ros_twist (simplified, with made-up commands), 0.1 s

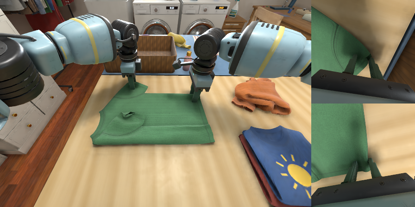R 599 -149 814, 0 -1 -100, 100 2 0, 32. L 673 110 814, 0 0 -100, 100 1 0, 36. Base. Camera 231 1 1175, 67 1 -74, 2 -100 0

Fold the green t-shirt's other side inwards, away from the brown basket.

right_twist: {linear: {x: -0.013, y: 0.000, z: -0.001}, angular: {x: 0.00, y: 0.00, z: 0.00}}
right_gripper: {position: 0.028}
left_twist: {linear: {x: -0.011, y: -0.001, z: 0.001}, angular: {x: 0.00, y: -0.06, z: 0.00}}
left_gripper: {position: 0.031}
cmd_vel: {linear: {x: 0.000, y: 0.000}, angular: {z: 0.00}}
